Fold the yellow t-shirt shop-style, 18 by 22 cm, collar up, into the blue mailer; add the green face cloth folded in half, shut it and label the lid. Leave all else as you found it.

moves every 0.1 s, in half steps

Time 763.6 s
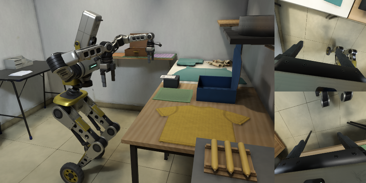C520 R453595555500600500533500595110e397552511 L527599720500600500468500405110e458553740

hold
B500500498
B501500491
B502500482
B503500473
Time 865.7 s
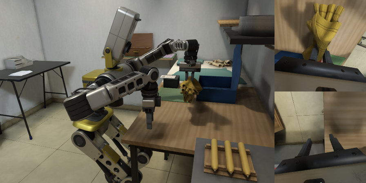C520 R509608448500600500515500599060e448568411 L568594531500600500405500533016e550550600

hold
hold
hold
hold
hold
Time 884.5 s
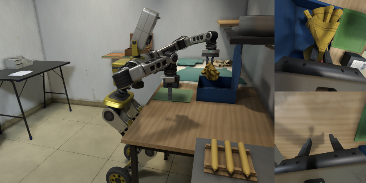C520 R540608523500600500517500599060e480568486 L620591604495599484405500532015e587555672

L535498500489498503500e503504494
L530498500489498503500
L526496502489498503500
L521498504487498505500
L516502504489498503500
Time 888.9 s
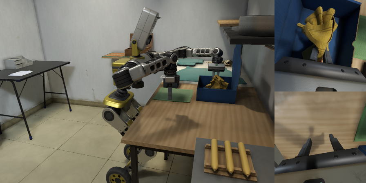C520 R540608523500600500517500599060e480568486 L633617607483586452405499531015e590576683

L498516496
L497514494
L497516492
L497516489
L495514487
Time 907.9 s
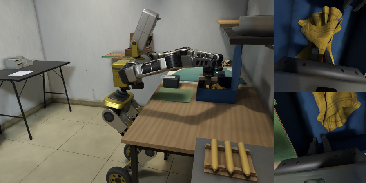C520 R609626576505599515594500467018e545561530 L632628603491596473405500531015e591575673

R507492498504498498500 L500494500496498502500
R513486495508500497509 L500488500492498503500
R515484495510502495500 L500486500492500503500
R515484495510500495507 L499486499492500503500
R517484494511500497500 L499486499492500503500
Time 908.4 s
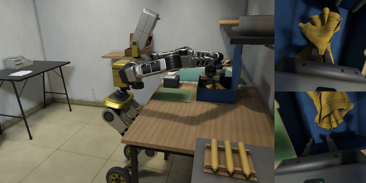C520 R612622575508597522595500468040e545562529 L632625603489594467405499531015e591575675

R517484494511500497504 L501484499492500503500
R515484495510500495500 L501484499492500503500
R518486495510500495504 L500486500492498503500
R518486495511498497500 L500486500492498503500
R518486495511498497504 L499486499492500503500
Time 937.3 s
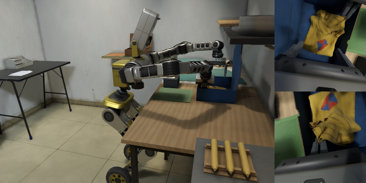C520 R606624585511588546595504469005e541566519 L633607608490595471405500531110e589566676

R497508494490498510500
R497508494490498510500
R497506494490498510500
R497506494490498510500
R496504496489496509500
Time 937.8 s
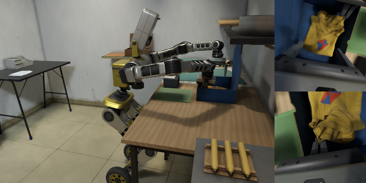C520 R605626583501593538595511470005e544566524 L633607608490595471405500531110e589566676

R497504494489496509500
R497504494490498510500
R498502496490498510500
R497502497492498509510
R499500499495498506505
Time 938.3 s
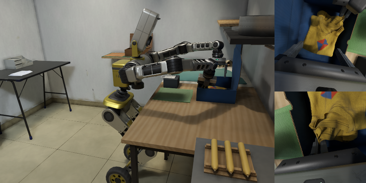C520 R605627582492595529594516472014e547566530 L633607608490595471405500531110e589566676

hold
hold
R500500500500500500509
R500498500
hold
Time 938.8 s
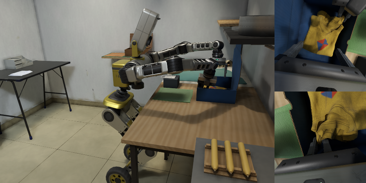C520 R605626582491596528594517472018e547566531 L633607608490595471405500531110e589566676

hold
R500498500
hold
hold
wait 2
R501488499
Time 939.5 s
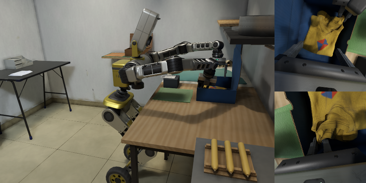C520 R605626582491596528594517472018e547565531 L633607608490595471405500531110e589566676

R501474496500500500503
R501466496
R500466494
R500464492
R501462490500500500503e492478500
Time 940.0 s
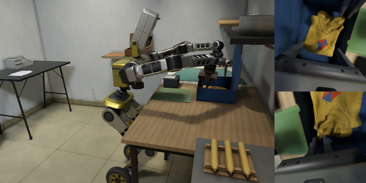C520 R605618580491596528594517472021e546562531 L633607608490595471405500531110e589566676

R502460489501502496500
R502460486504502493500
R504458481504502493500
R504456479505500494504
R503452473505500494500
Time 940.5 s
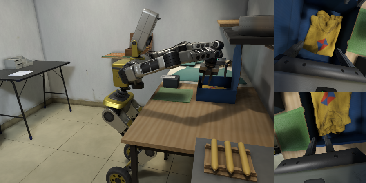C520 R606606576496595531595513471028e542557527 L633607608490595471405500531110e589566676

R503450470504502493500
R503448467504502493500
R503452467504502493500
R501470479
R500490494501500499503
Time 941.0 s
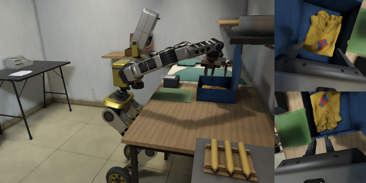C520 R606594568503594535595508470028e538553523 L633607608490595471405500531110e589566676

hold
hold
hold
hold
R484502485503500497503 L496502475498498496487
R469502471505502494507 L493502449497498489475
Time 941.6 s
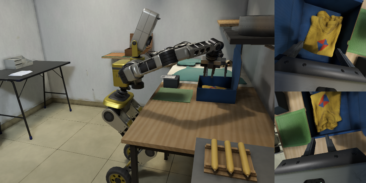C520 R605594567504593536595508471034e537553521 L633607606492595470405501530109e589566675

R465502464505502494500e454496446 L491504439497498486500
R466502469505502494504 L494506445495498487488
R471502473505502494500 L497508448495496487500
R474502475505502494504 L497508448495496487487e501494479
R478500480505502494500 L498510452495498487500e501494479
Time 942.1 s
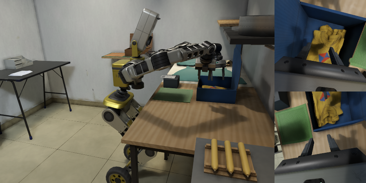C520 R596595559510591540595503469046e525554508 L631609591504594466405514527060e590565669

R484500485505502494505 L501510455495498487496e501498479
R490500490505502494500 L501514458497496489500
R493500493505502494500 L503516459497496492497
L503520462497498492500
L504524463497498492496
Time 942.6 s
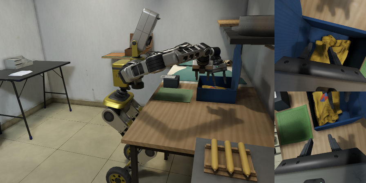C520 R593595556516588544594500467051e520555503 L631613579514592464406524524053e590566663

L504528463497496492500
L506530464497496492496
L509532467497498492500
L510532471497498492500
L505520483
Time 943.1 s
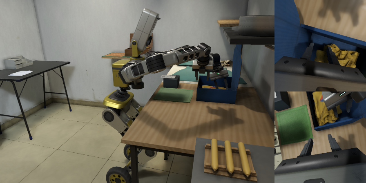C520 R594595556515588544594500467051e520555503 L633621570522590462408532521045e590570656

hold
hold
L499506501
L494514503
L492516503e500498506
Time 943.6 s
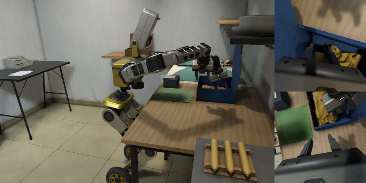C520 R594595556515588544594500467051e520555503 L633624569523589462408532521045e591571656

L492514503
L493510502
L492512503
L492512503
L490512505
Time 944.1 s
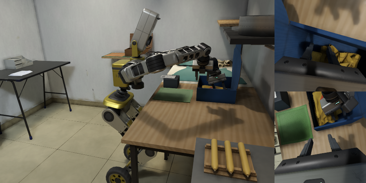C520 R594595556515588544594500467051e520555503 L630627570523589462408532521045e591571658

L492510503
L490508502
L489508503
L490508505
L490508505
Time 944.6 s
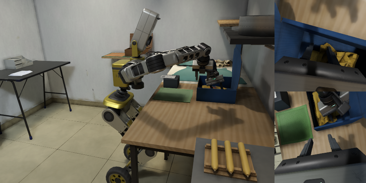C520 R594595556515588544594500467051e520555503 L628629571523589461408532521045e591571660

L489508503
L489506503
L489504503
L493502502
hold
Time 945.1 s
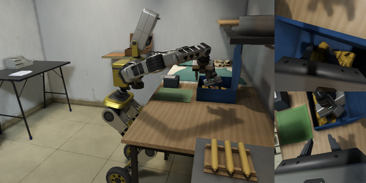C520 R594595556515588544594500467051e520555503 L625630572523589462408532521045e591571661

hold
L500488500
L499476499
L497474497
L494482497501500501500
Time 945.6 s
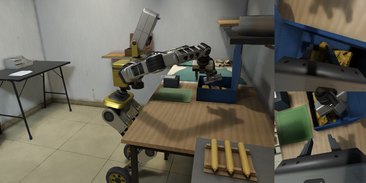C520 R594595556515588544594500467051e520555503 L625626572523590462408532521045e591570661

L489492498506502508500
L484500499513504515500
L479504499516506518500e496494466
L476504499516506521500
L477504501516506521500
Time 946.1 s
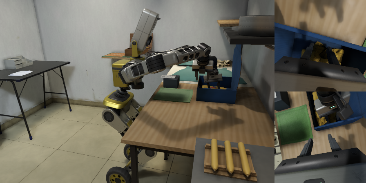C520 R594595556515588544594500467051e520555503 L620626571507596473405515528045e590569655

L482506499516506518500
L489506498512506514500
L494506497507504510500
L497504500
hold
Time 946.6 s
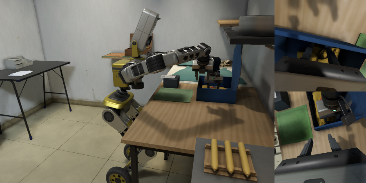C520 R594595556515588544594500467051e520555503 L617627571497598480405503532045e589571647

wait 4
L501500499
L503500500
hold
hold
hold
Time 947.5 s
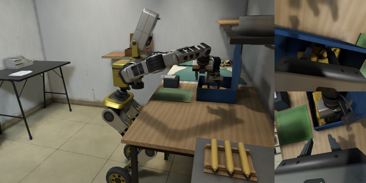C520 R594595556515588544594500467051e520555503 L618627571497598480405504532045e589571648

L500506500503500503500
L499510499506500505500
L497514497506502505500
L499514499506502505500
L500514500506500505500
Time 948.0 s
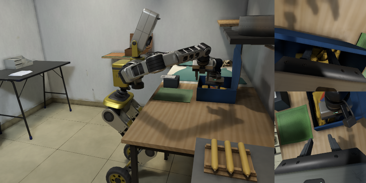C520 R594595556515588544594500467051e520555503 L617630571492599485406498533045e588573644

L499512499506500505500
L499512499504502504500
L499512499504502504500
L500508500
L500504500501500501500
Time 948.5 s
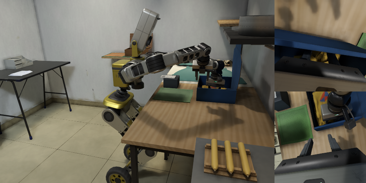C520 R594595556515588544594500467051e520555503 L617633571489599489406493533045e587575639

hold
hold
hold
L503502500500500500507
L506502500500500500513
L508502500
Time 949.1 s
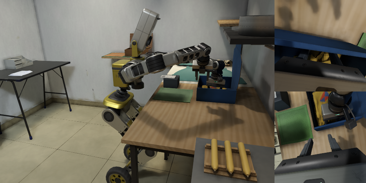C520 R593595556515588544594500467051e520555503 L618633571489599489406493533057e587575639

L508502500500500500507
L508502500
L508502500500500500506
L508502500
L508502500500500500507
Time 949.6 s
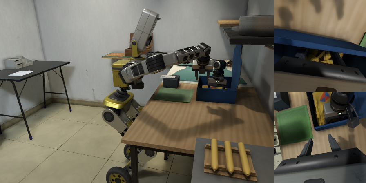C520 R594595556515588544594500467051e520555503 L620633571489599489406493533076e586576637

L508502500
L508502500500500500506
L508502500
L508502500500500500507
L508502500
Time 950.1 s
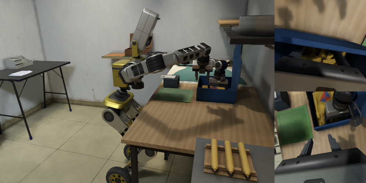C520 R594595556515588544594500467051e520555503 L622632570489599489406494533089e586577635

L507502498501500501506
L507500498
L507500498
hold
hold
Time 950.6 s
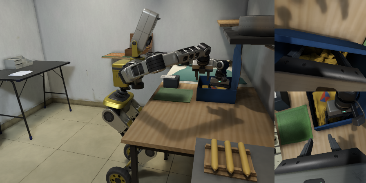C520 R594595556515588544594500467051e520555503 L624632570489599489406493533095e584577632

L501500501
hold
L501500501500500500504
L503500500
L504500498500500500504
L506502497
L507500498500500500504
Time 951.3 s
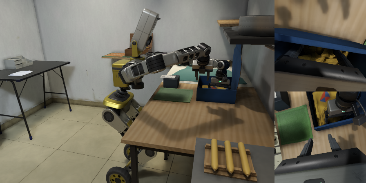C520 R594595556515588544594500467051e520555503 L625632570489599489406493533103e584578630

L507500498
L507500498500500500503
L506500497
L504500498
L503500500
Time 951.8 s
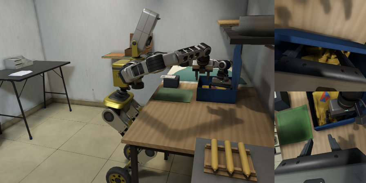C520 R594595556515588544594500467051e520555503 L626632570489599489406493533110e582579626

hold
hold
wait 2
L500490500
L500478500
L499470501
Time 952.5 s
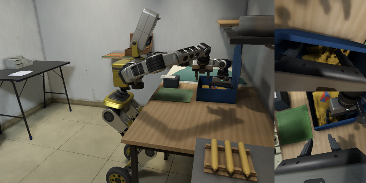C520 R594595556515588544594500467051e520555503 L626630570489599489406493533110e581578626

L497468503
L497468506
L497466506499500499493
L496460510500500494500
L496454519500498492487e517456549
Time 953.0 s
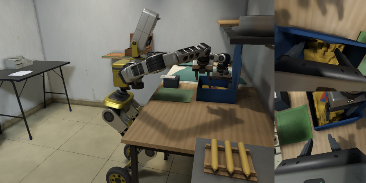C520 R594595556515588544594500467051e520555503 L626621571491599489406495533103e583572631

L494446527500498492500
L491442538500500492492
L489444544498500493500
L488448551500498492493
L486458553500498492500
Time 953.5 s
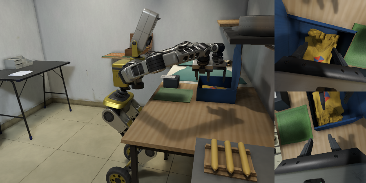C520 R594595556515588544594500467051e520555503 L623606582499599488405503532081e587560650

L485468551500500492492
L481480553503500494500
L476488555506500497493e495480555
L474492557507500498500e492482555
L471492560507500498492e491486560
